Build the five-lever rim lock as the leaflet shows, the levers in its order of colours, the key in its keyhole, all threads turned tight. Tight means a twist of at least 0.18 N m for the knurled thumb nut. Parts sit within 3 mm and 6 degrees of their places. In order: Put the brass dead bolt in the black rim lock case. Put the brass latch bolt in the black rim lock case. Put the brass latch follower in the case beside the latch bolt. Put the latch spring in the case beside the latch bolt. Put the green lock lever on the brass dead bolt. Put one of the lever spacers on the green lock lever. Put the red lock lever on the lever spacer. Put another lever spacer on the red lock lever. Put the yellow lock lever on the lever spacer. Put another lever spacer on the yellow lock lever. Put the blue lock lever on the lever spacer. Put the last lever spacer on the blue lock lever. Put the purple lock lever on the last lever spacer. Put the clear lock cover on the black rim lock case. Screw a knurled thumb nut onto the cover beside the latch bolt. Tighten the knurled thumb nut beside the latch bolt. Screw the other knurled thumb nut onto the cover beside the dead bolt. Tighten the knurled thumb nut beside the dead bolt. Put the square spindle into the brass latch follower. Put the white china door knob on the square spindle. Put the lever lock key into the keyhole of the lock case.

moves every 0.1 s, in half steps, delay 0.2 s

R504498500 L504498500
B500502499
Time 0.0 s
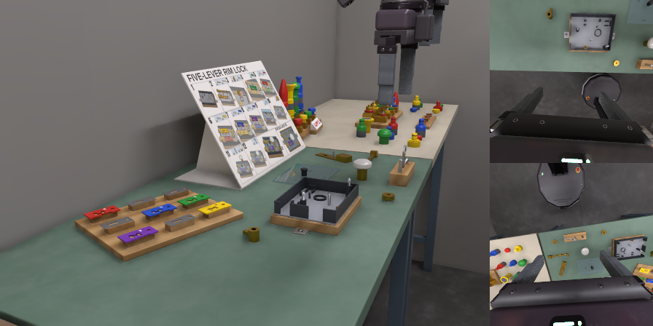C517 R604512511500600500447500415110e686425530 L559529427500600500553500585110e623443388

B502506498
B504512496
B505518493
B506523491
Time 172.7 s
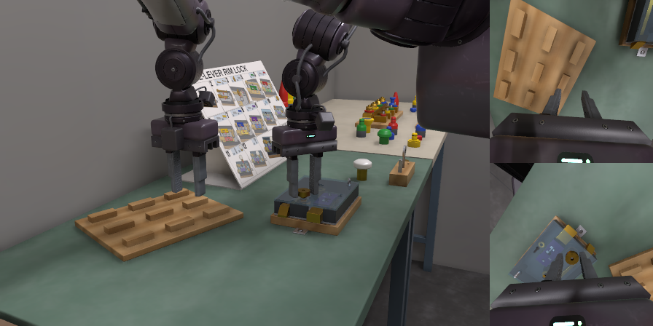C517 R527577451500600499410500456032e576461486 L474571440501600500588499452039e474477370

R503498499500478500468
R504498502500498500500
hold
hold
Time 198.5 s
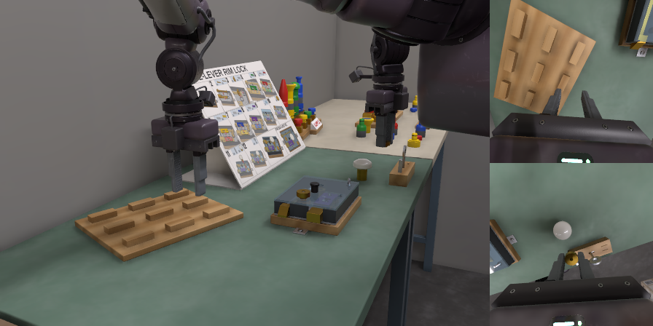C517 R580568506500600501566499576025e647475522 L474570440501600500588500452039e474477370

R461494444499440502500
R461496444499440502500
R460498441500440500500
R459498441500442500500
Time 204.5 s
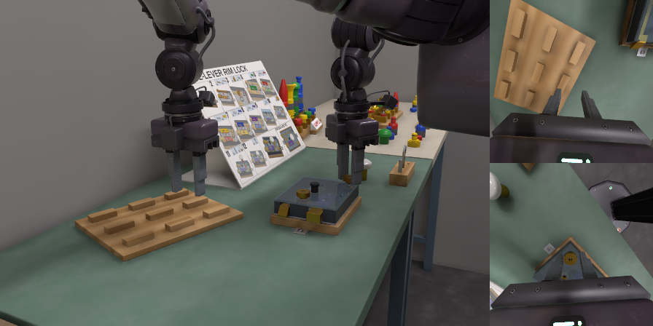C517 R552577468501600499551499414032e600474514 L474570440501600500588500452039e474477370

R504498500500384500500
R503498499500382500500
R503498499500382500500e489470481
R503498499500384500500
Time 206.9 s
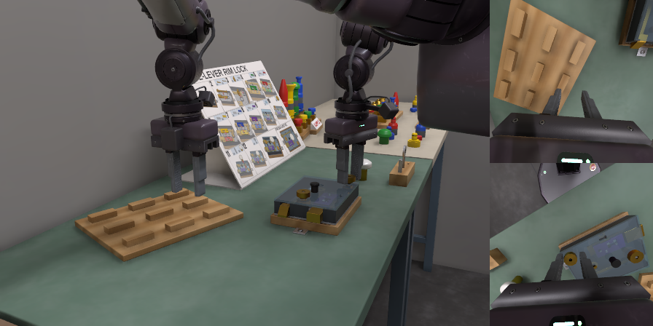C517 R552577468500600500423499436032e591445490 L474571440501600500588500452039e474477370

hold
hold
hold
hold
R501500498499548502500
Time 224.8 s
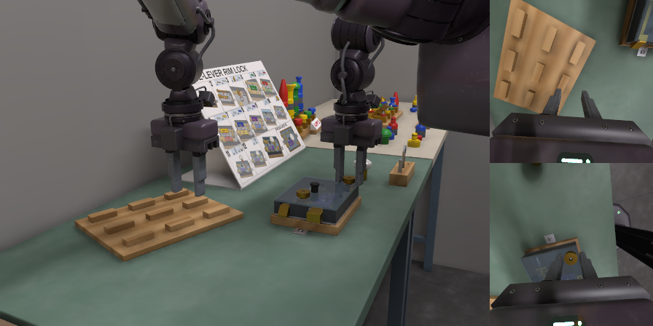C517 R553578468501600500586499449032e599472513 L474571440501600500588500452039e474477370

R503500499500384500500
R503498499500384500500
R503498499500384500500e493470483
R502498501499384502500
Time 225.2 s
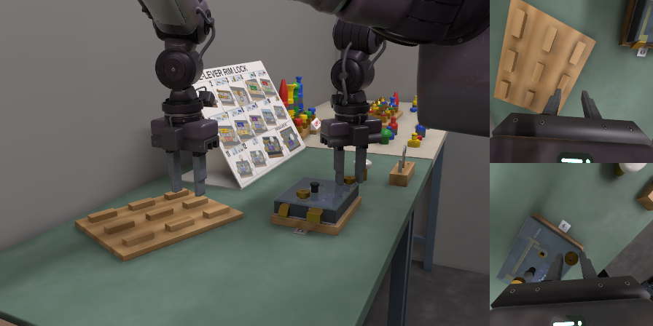C517 R552578469501600501594499533032e597466510 L474571440501600500588500452039e474477370

R503498499499384502500
R503498499500386500500e491470478
R502500501500386500500
R503500499500384500500
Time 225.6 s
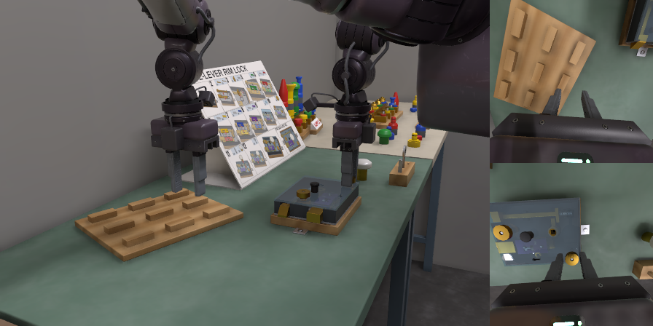C517 R552578469500600501534499594032e596460506 L474570440501600500588500452039e474477370

R503498499500384500500e490472472
R503498499500386500500
R503498499500386500500
R503498499500384500500e491476469
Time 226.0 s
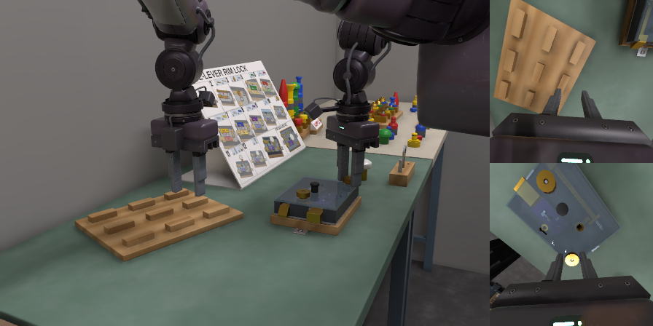C517 R552578469500600501449499586032e594453500 L474571440501600500588499452039e474477370

R502500501500384500500e494484481
R503500499500386500500e496494491
R503498499500384500500
R504498500500384500500
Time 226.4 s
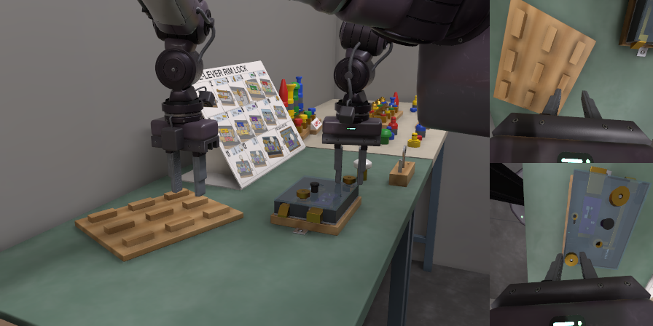C517 R552578469499600500401499515032e592448494 L474571440501600500588500452039e474477370

R503498499500394500500
R503500499500434500500
R502500501500476500468
hold
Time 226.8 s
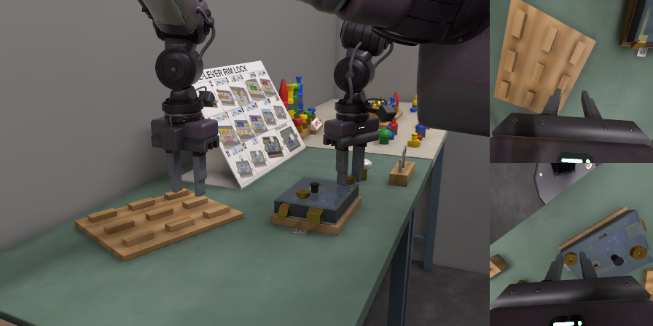C517 R552578468499600500424499435032e590445489 L474571440501600500588500452039e474477370

hold
hold
hold
R502498496
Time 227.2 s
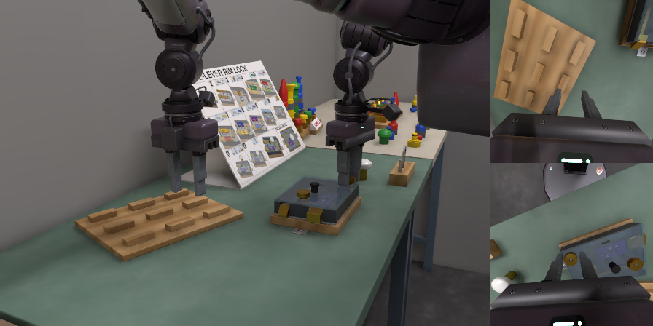C517 R552578469500600499431499428032e590444488 L474571440501600500588500452039e474477370

hold
hold
R502498496500550500500
R502498496500598500500
R502498496499614502500e509524534
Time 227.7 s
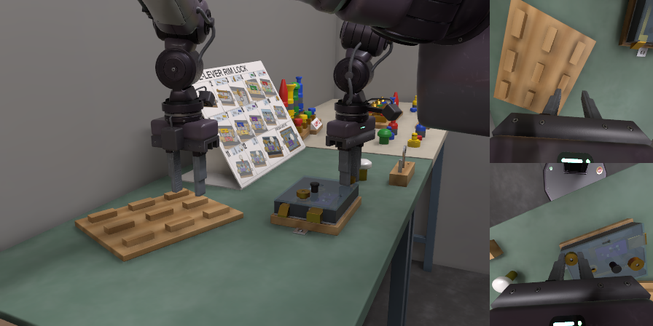C517 R552578469500600500431500428023e590444488 L474571440501600500588500452039e474477370

R502498496499618502500
R502498496499618502500
R502498496499612502500
R502498496499584502500e505520521
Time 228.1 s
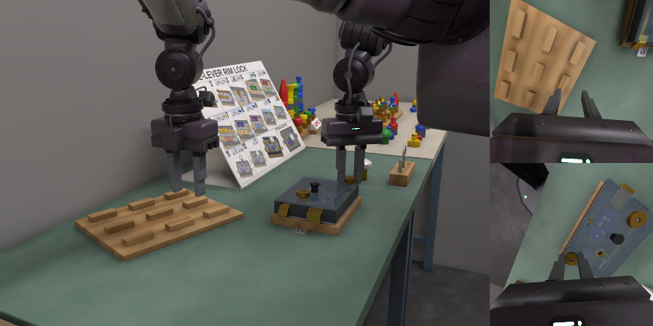C517 R552578469500600500400500500023e592449495 L474571440501600500588500452039e474477370

R502498496499554502500
R502498496499542502500
R502498496499540502500
R502498496499540502500
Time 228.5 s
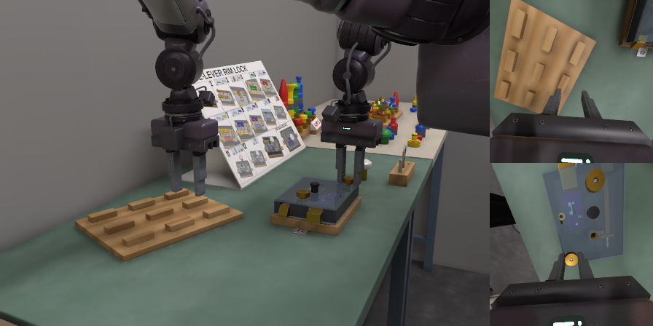C517 R552578469500600500420500559023e594453500 L474570440501600500588500452039e474477370

R502498496501544503500
R502498496501572503500
R502498496499596502500e504524518
R502498496500582500500
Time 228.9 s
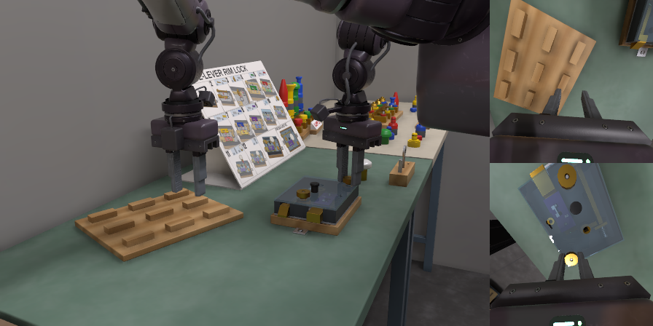C517 R552578469500600501442499581023e594456502 L474571440501600500588500452039e474477370

R502498496500554500500
R502498496500542500500
R504498497500540500500
R504498497500538500500
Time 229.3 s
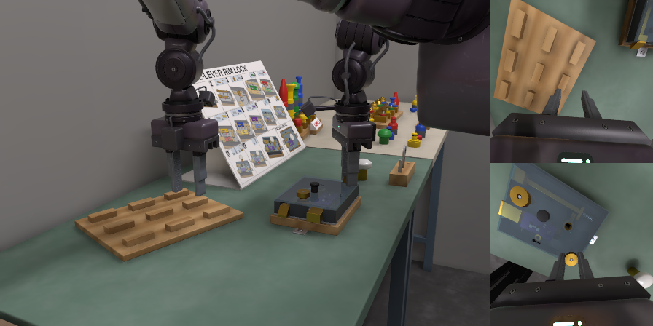C517 R552578469500600501495499600023e595459506 L474571440501600500588500452039e474477370

R504498497500544500500
R504498497502572501500
R504498497502602501500e504524513
R504498497500614500500
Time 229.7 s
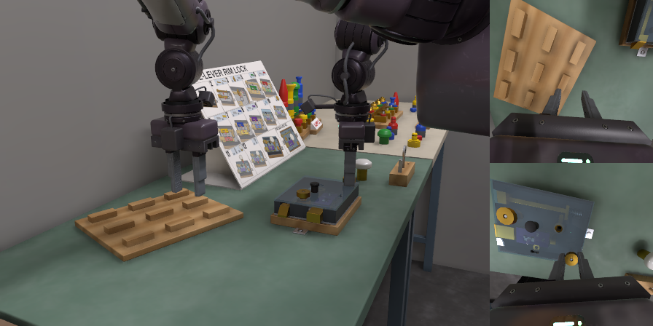C517 R552578469500600501526499597023e596462508 L474571440501600500588499452039e474477370

R504498497500610500500
R504498497500584500500e503522511
R504498497500556500500
R504498497500542500500
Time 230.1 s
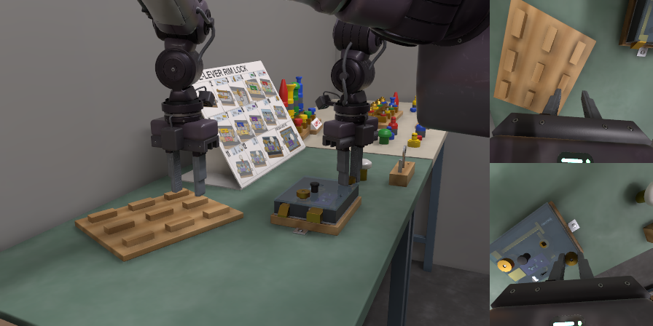C517 R552578469501600501587499549023e598468511 L474571440501600500588500452039e474477370

R504498497500540500500
R504498497500540500500
R503498499500498500500
hold
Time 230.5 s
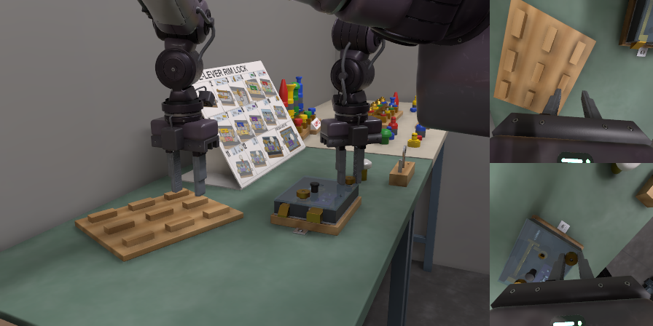C517 R552578469501600500599499514023e598471512 L474571440501600500588500452039e474477370

hold
hold
hold
R503498499500512500500
R503498499500524500500
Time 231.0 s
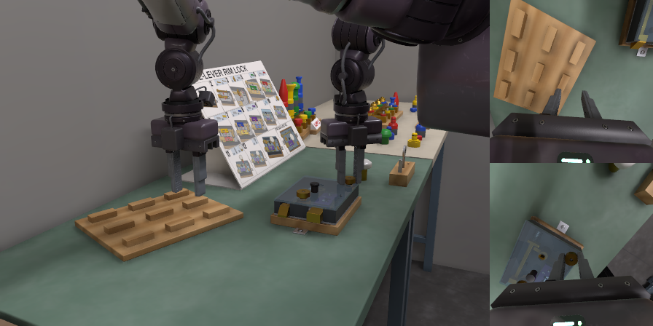C517 R552578469501600500599499515023e598471513 L474571440501600500588500452039e474477370

R503498499500530500500
R503498499500530500500
R503498499500530500500
R503498499500528500500
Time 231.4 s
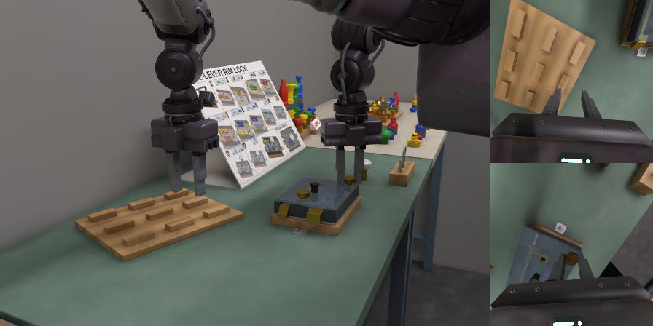C517 R552578469501600500600499501023e599472513 L474571440501600500588499452039e474477370

R503498499500518500500
hold
R503498499500504500500
hold
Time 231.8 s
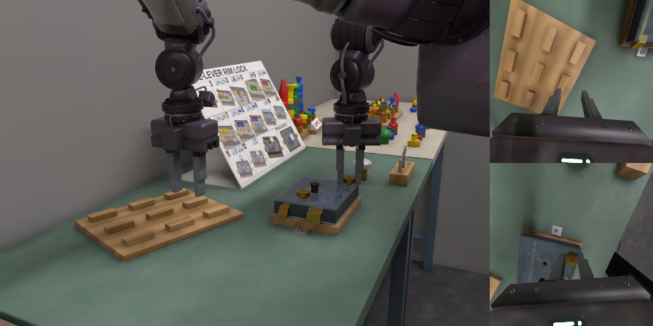C517 R552578469501600500599499484023e599474514 L474571440501600500588500452039e474477370

R503498499500504500510
R503498499500504500507
hold
hold
hold
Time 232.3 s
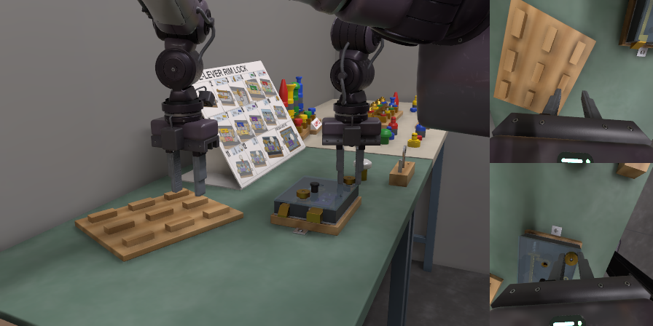C517 R552578469501600500599499483023e599474514 L474571440501600500588500452039e474477370

hold
R504498502
R504484502e504484497
R505468503
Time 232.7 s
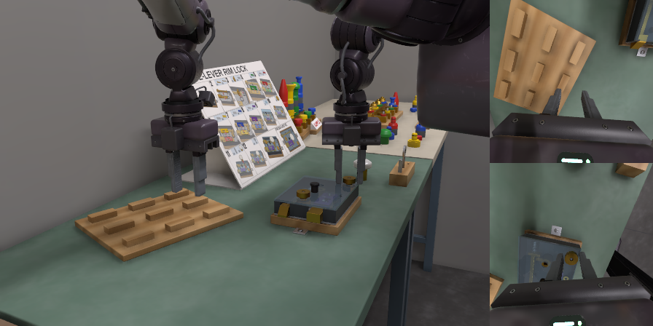C517 R552578469501600500598499482030e599474514 L474571440501600500588500452039e474477370

R520464513500502500500
R540470532500508500492
R561476552499514502500
R578480567499518502500
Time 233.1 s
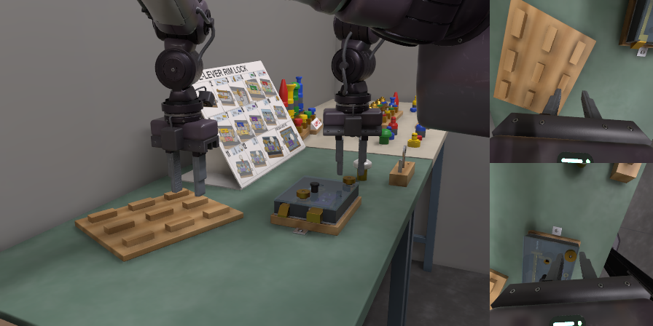C517 R554572470501600500598499482030e602470514 L474571440501600500588499452039e474477370

R585486575500522500500e618494524
R585490575502524501500e621500515
R584496572502524501500e619512505
R581500571500520500500e619518496
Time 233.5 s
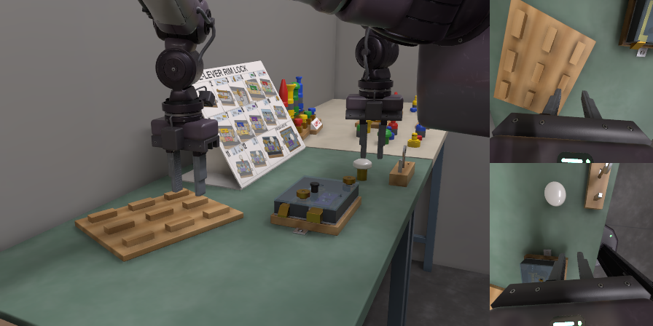C517 R569568484500600499595500468022e626468521 L474570440501600500588500452039e474477370

R570506561500516500500e598520489
R555512546501512498500
R531518527501506498500
R512522511
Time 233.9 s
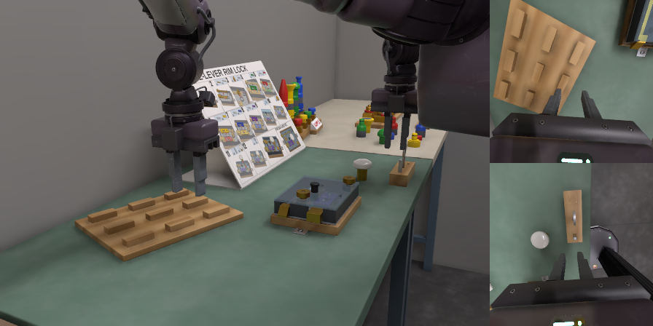C517 R586568499499600499589500454022e652472520 L474570440501600500588500452039e474477370

R504514502
hold
hold
hold
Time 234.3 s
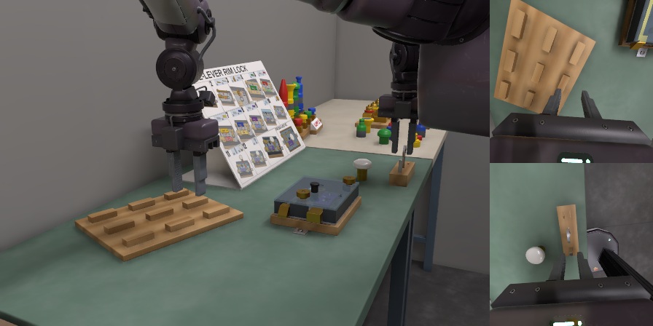C517 R591572503500600500587500452022e657475520 L474571440501600500588500452039e474477370

R501508498502498501500
R499520497502496501500
R498528499
R501530498
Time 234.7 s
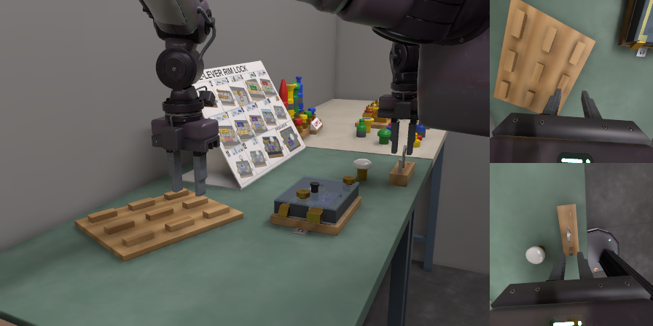C517 R590573503500600500588500452022e656475520 L474570440501600500588500452039e474477370

R503526499e499524506
R503518499e502524505
hold
hold
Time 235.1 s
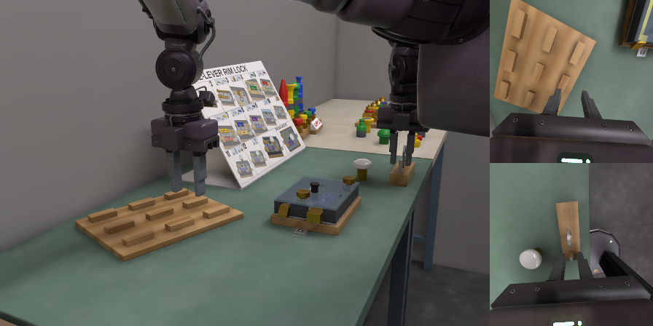C517 R590579503500600501588500453022e654478521 L474571440501600500588500452039e474477370

hold
R501500498500500500478
hold
hold
hold
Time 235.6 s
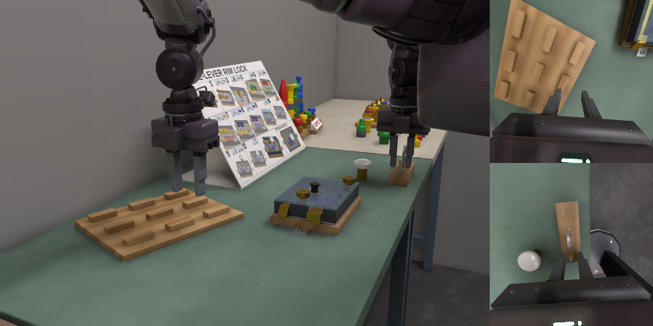C517 R590580503500600500588500453022e654480521 L474570440501600500588500452039e474477370

hold
hold
hold
hold
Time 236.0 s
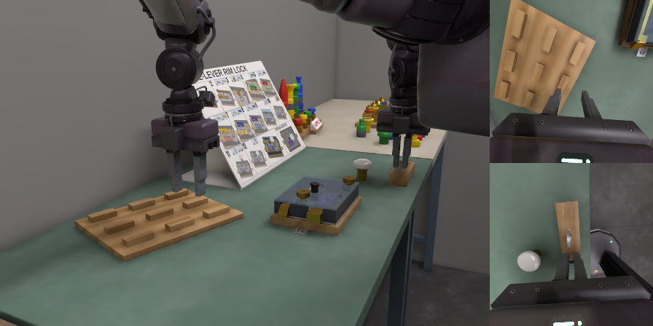C517 R590581503500600500588500453007e654480521 L474570440501600500588500452039e474477370

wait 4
R503498499
hold
hold
R503486499
R503470499
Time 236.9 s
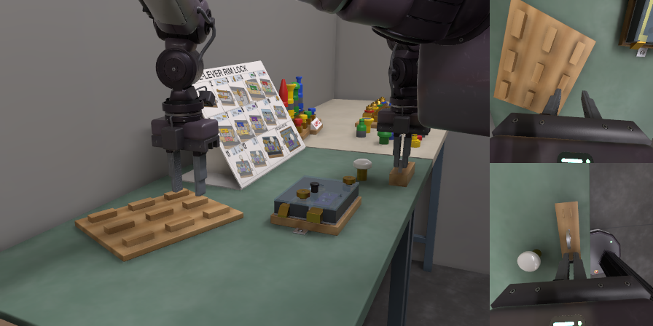C517 R590581503500600500588500453007e655480521 L474570440501600500588500452039e474477370

R501462498
R499462497
R488460489
R471460478
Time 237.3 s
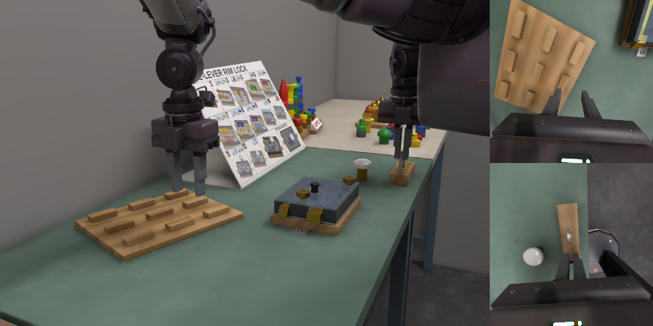C517 R590574503500600501588501453007e656478520 L474570440501600500588500452039e474477370

R445464463
R420470446e396464510
R408478435e376466501
R403482430e371464488
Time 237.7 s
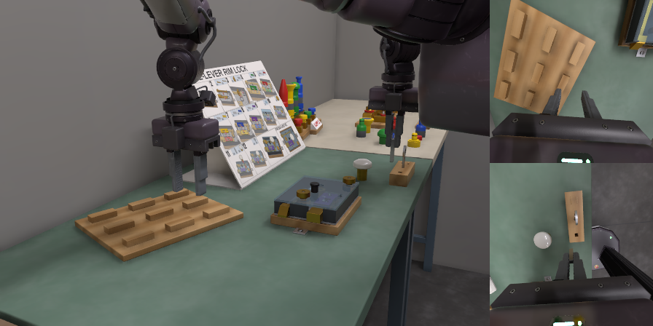C517 R581566497500600501588500453007e649474521 L474570440501600500588500452039e474477370

R401488429e371466475
R403492430e378480467
R406496434e389494463
R412500439
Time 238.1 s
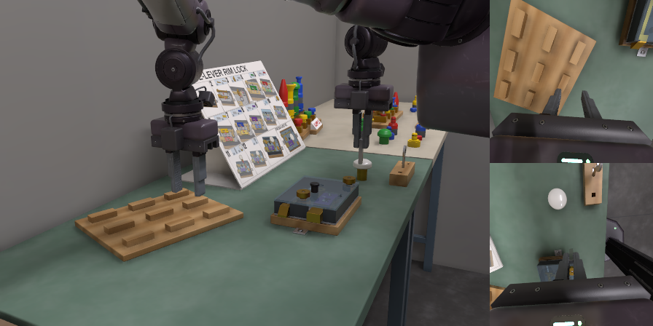C517 R559563482500600501588500453007e620465519 L474571440501600500588500452039e474477370

R426506446
R444510460
R471516478
R493520492
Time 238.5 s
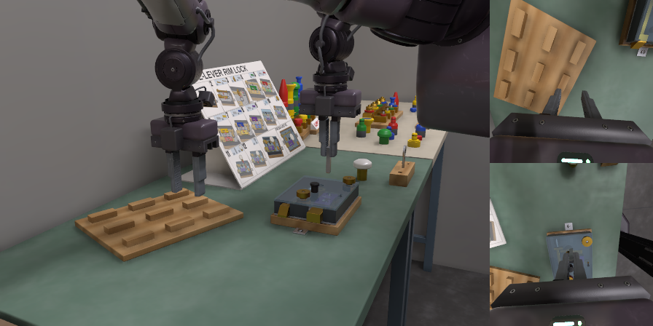C517 R540564469500600500588500453007e598466510 L474571440501600500588500452039e474477370

R503514499
hold
R503500499
hold
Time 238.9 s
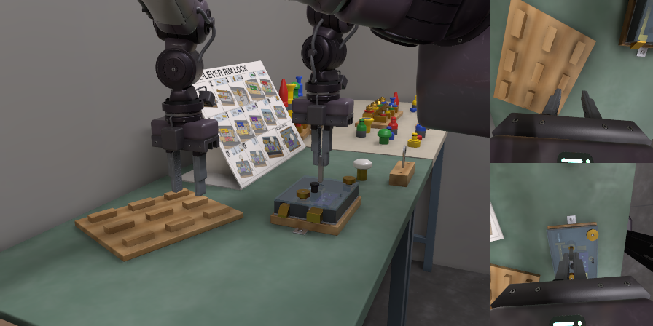C517 R538567468500600500588500453007e593468508 L474570440501600500588500452039e474477370

hold
R502500501500502500500
R503502499500506500500
R504506500
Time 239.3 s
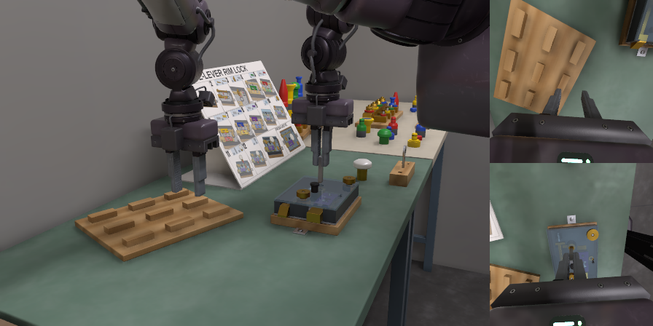C517 R537568467500600500588500453007e592469508 L474571440501600500588500452039e474477370

R503510499499504502500
R503510499
R504510500500500500500
R504510500
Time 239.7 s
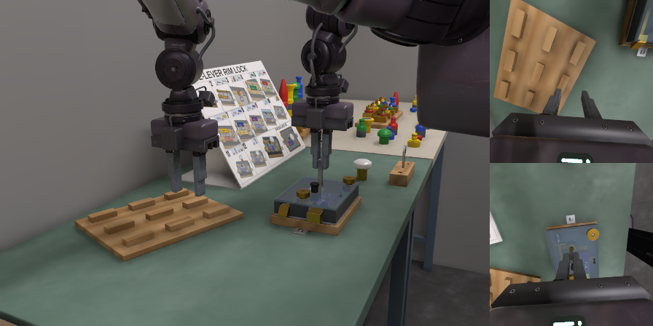C517 R537569467500600500586500450007e592470508 L474571440501600500588500452039e474477370

R503510499
R502510501
R502510501
R503508499
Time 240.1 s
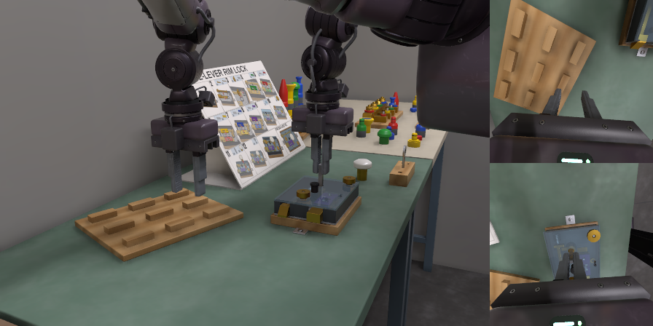C517 R538572467500600500587500450007e592471508 L474571440501600500588500452039e474477370

R503508499
R503510499
R503510499
R503510499
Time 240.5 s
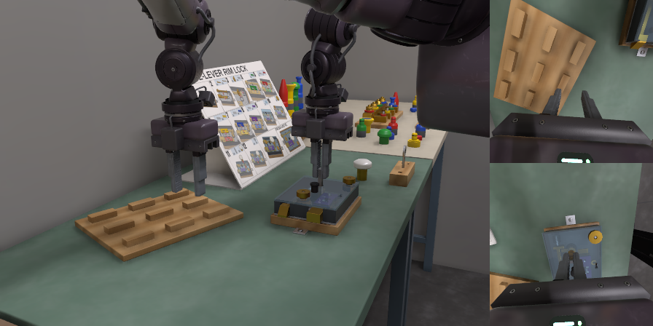C517 R537574468500600500587500450007e591473508 L474571440501600500588500452039e474477370

R503508499
R503504499
hold
hold
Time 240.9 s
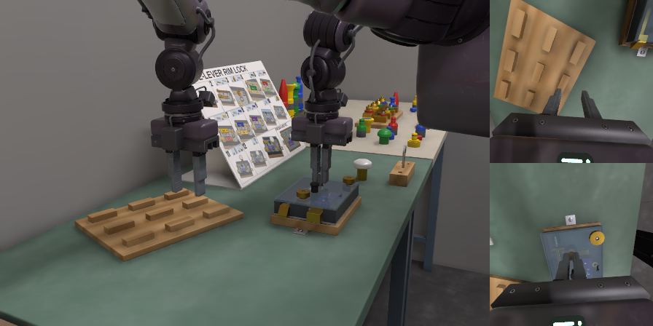C517 R537576467500600500587500450007e590474508 L474570440501600500588500452039e474477370

R504500500500500500510
R504500500500500500506
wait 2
R503500499
hold
R503494499e499492497
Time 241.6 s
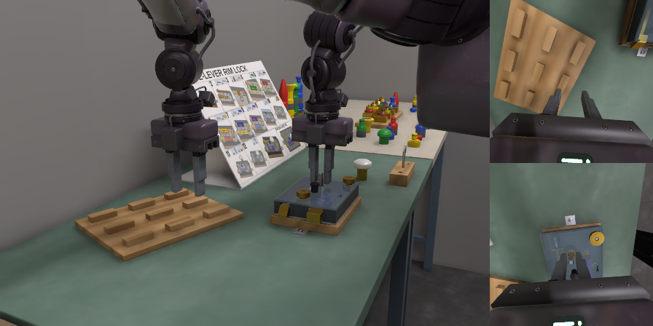C517 R538577468500600500587500450013e590474508 L474571440501600500588500452039e474477370

R503478499e502482496
R505466503
R513464514500502500500
R523470530500508500500
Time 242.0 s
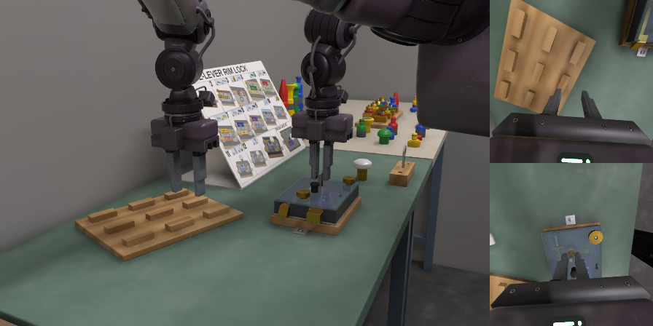C517 R538574467500600500587500450013e591472508 L474570440501600500588500452039e474477370

R539480551500514500500
R554490570500520500540
R564496582500526500540
R566498586500530500540e586498533
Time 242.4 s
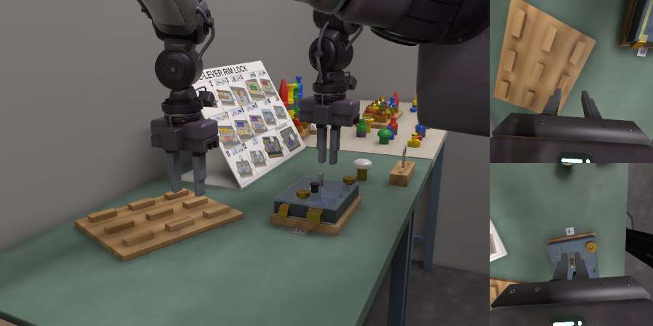C517 R544568476500600500582500443013e599469512 L474571440501600500588500452039e474477370

R565502583500530500540e586500526
R564506582500530500540e584506521
R564508582500528500536
R560510576500524500500
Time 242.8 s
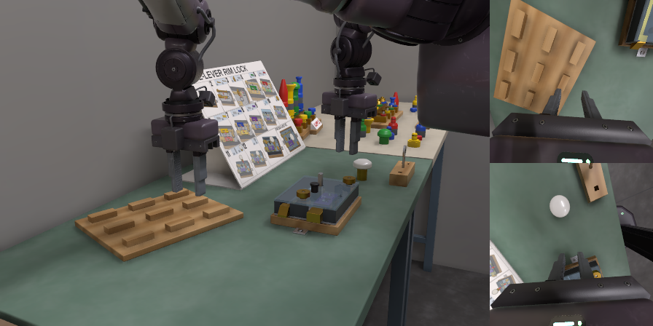C517 R558569495500600500568500426031e618469520 L474571440501600500588500452039e474477370

R550516564500518500500
R536520548501512498500
R520522526501506498500
R508520506
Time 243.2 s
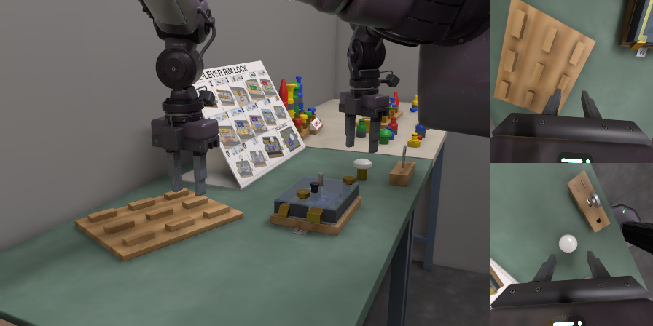C517 R569572511500600499555500416060e635472522 L474570440501600500588500452039e474477370

R503510499502502501500
hold
hold
R501508498
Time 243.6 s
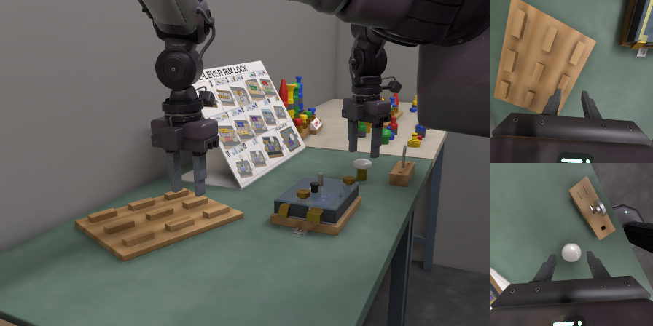C517 R571575513500600500553500415060e637474523 L474571440501600500588500452039e474477370

R499520497500498500500e481506502
R499528497e483508503
R498530499e483514503
R501526498e487514503
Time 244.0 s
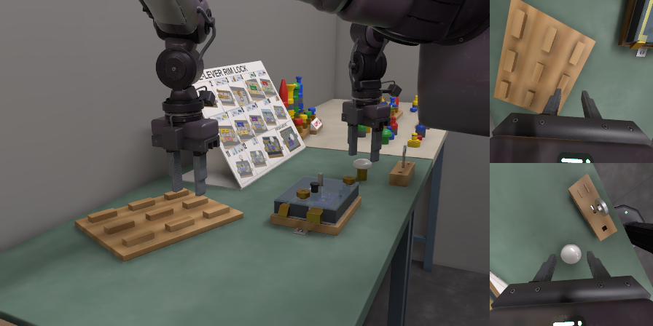C517 R571578512500600500553500415060e636475523 L474570440501600500588500452039e474477370

R503518499
hold
hold
R501498498500500500460
